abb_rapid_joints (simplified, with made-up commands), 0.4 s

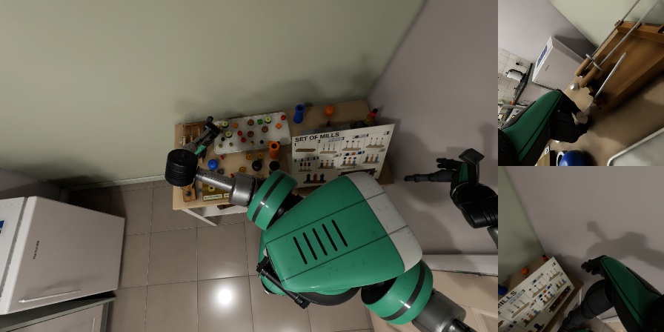R joints 23 133 38 129 130 -65 99, 328 -108 439, 16 52 -84, 87 -47 -13, 96, tips 15 -12 123, 21 106 124, 4 106 125, -13 107 122, -28 104 102. L joints 56 121 -93 104 73 -78 119, 71 667 15, -18 -16 -97, 67 -74 0, 0, tips 15 -39 124, 16 -55 125, 6 -43 70, -10 -41 62, -22 -40 57. Torso joints 276. Base. Camera -104 110 1070, 24 28 -93, 59 -80 -9
T_ROB_R: MoveAbsJ [23.3,133.4,37.9,129.4,130.3,-64.8,99.0], v10, fine, tool0;
T_ROB_R: g_MoveTo 96.0;
T_ROB_R: Set_thumb [15.0,-12.0,123.1];
T_ROB_R: Set_index [21.1,105.6,124.2];
T_ROB_R: Set_middle [3.9,106.3,125.3];
T_ROB_R: Set_ring [-12.5,106.7,121.6];
T_ROB_R: Set_little [-28.2,104.4,102.2];
T_ROB_L: MoveAbsJ [56.3,120.8,-92.9,103.7,72.7,-78.5,119.1], v10, fine, tool0;
T_ROB_L: g_MoveTo 0.0;
T_ROB_L: Set_thumb [15.2,-39.3,124.0];
T_ROB_L: Set_index [16.2,-55.2,125.1];
T_ROB_L: Set_middle [6.5,-43.3,70.4];
T_ROB_L: Set_ring [-9.6,-40.9,61.9];
T_ROB_L: Set_little [-21.5,-39.7,56.6];
Set_torso [275.6];
Set_base [0.0,0.0,0.0];

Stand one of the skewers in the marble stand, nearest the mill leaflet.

T_ROB_R: MoveAbsJ [23.4,133.4,37.9,129.4,130.3,-64.9,99.0], v10, fine, tool0;
T_ROB_R: Set_thumb [14.9,-12.0,123.1];
T_ROB_L: MoveAbsJ [56.3,121.0,-92.6,103.8,72.8,-78.8,118.9], v10, fine, tool0;
T_ROB_L: g_MoveTo 5.2;
T_ROB_L: Set_thumb [15.5,-30.7,124.0];
T_ROB_L: Set_index [15.2,-63.8,125.0];
T_ROB_L: Set_middle [6.5,-43.4,71.5];
T_ROB_L: Set_ring [-9.5,-40.8,63.5];
T_ROB_L: Set_little [-21.7,-39.7,56.9];
Set_base [0.1,-0.1,0.0];
